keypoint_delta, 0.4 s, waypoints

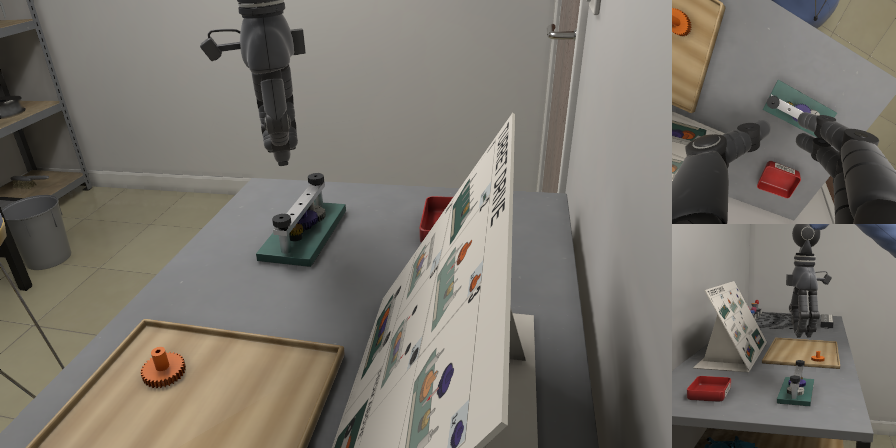R -103 280 768, 0 100 -1, -12 1 99, 34, tips 0 -29 177, 15 27 178, -15 28 178. Base. Camera 1282, -4 48 88, 100 8 0

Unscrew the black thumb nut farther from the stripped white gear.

R490523483464501504538500497t500500500i500500500m500500500 B500500500
